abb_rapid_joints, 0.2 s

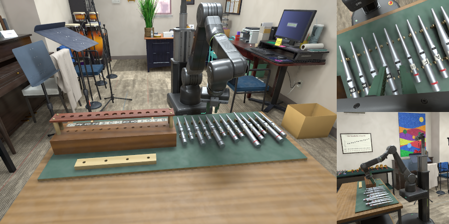R joints 4 39 69 8 96 19, 524 -62 139, -39 16 -91, 39 92 0, 24. Torso joints 359. Base. Camera 1214 -416 541, -85 19 -48, 22 98 0
MoveAbsJ [3.5,38.5,69.0,8.0,95.9,19.0], vmax, fine, tool0;
g_MoveTo 23.6;
Set_torso [359.1];
Set_base [0.0,0.0,0.0];

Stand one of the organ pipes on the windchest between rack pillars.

MoveAbsJ [-0.8,41.3,67.8,6.9,97.6,14.7], vmax, fine, tool0;
Set_base [0.0,-0.2,0.0];
